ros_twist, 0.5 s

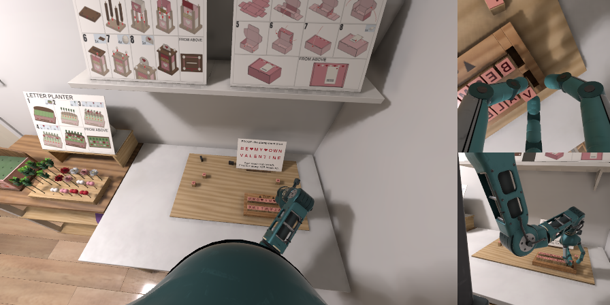R 440 -234 67, 0 -24 -97, -88 -46 11, 25, tips 0 -18 152, 22 13 152, -17 10 153. Base. Camera 106 7 845, 64 6 -76, 9 -100 0

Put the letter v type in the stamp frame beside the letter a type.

twist: {linear: {x: 0.006, y: 0.006, z: -0.015}, angular: {x: -0.01, y: 0.15, z: 0.00}}
gripper: {position: 0.010}
thumb: {thumb_x: 0.000, thumb_y: 0.000, thumb_z: 0.000}
index: {index_x: 0.000, index_y: 0.000, index_z: 0.000}
middle: {middle_x: 0.000, middle_y: 0.000, middle_z: 0.000}
cmd_vel: {linear: {x: 0.000, y: 0.000}, angular: {z: 0.000}}
